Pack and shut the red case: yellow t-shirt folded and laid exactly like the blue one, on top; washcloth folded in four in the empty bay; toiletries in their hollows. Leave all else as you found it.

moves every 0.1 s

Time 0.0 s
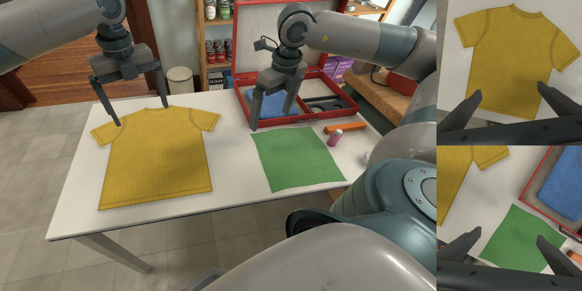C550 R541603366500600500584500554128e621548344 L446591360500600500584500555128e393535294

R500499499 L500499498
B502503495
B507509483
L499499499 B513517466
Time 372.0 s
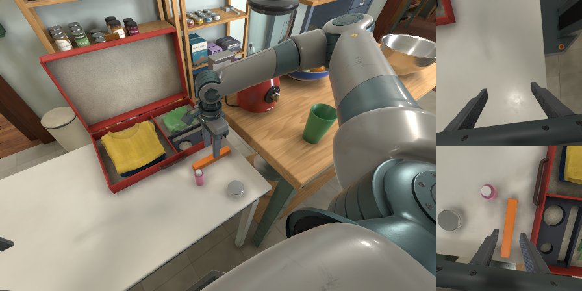C549 R494640365500600500445500584049e575546371 L387621269500600500555500417100e341531201

hold
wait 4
R500499499
R499499499
hold
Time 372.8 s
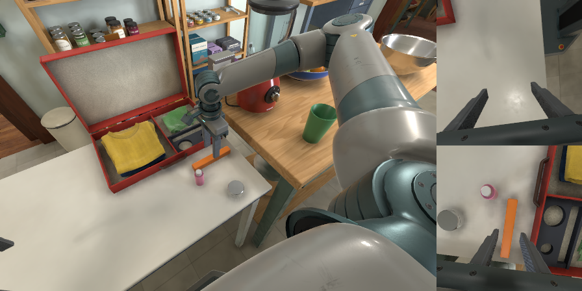C549 R494640365500600500445500583049e575546371 L387621269500600500555500417100e341531201

hold
hold
R501504499
R501509499500500500496e496503501
R501514499e495506502
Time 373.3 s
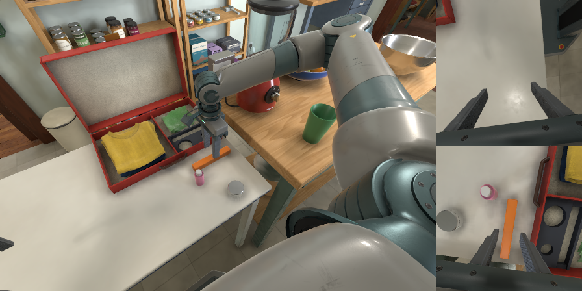C549 R494640365500600500445500583049e574547371 L387621269500600500555500417100e341531201

R500515498500500500497e495507502
R500516498e495508502
R501516498e495507502
R501515499e495507501
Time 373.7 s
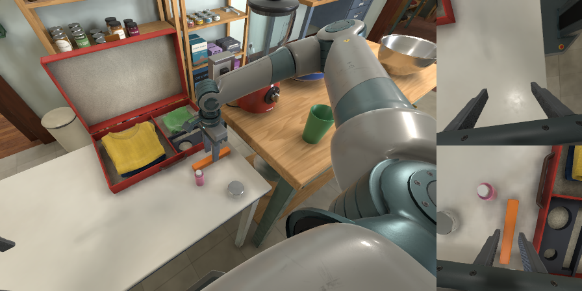C549 R494647365500600500445500583042e573549371 L387622269500600500555500417100e341532201

R500514498
R501511499
R500506499500499500497
hold
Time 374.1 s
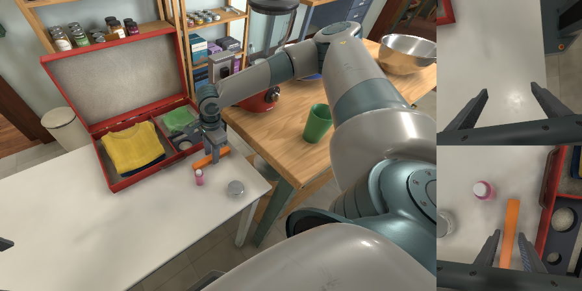C549 R494650365500600500445500583039e572550372 L387621269500600500555500417100e341531201

R500500499500500500494
hold
R501499499500500501494
hold
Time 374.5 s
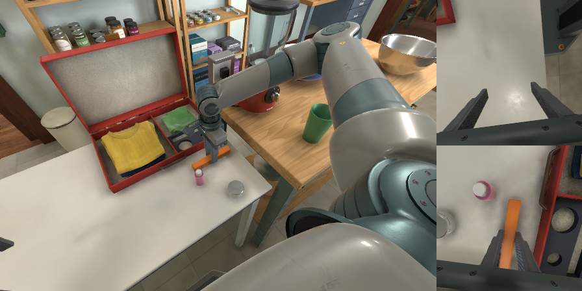C549 R494650365500600500445500583027e572551372 L387621269500600500555500417100e341531201

R501499499500500500494
R501499499500500500500
hold
hold
R500493499500500500494
